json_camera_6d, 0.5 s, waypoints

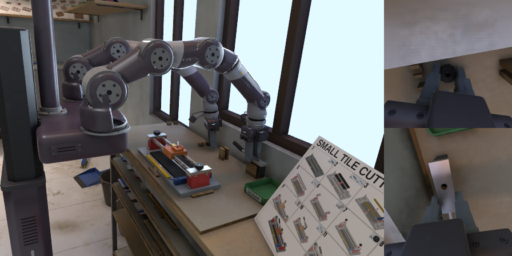R 226 110 1073, -3 95 32, -87 13 -47, 25. L 94 70 1298, 8 94 32, 15 31 -94, 27. Base. Camera 497, 6 -95 -30
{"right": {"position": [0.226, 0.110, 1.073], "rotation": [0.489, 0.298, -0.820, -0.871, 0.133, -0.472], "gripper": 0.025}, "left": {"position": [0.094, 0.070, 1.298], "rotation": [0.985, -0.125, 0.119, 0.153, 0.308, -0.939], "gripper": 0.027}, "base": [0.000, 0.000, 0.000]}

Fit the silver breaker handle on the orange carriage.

{"right": {"position": [0.196, 0.041, 1.052], "rotation": [0.490, 0.294, -0.821, -0.871, 0.130, -0.473], "gripper": 0.000}, "left": {"position": [0.055, -0.016, 1.283], "rotation": [0.988, -0.040, 0.148, 0.153, 0.313, -0.937], "gripper": 0.000}, "base": [0.000, 0.000, 0.000]}
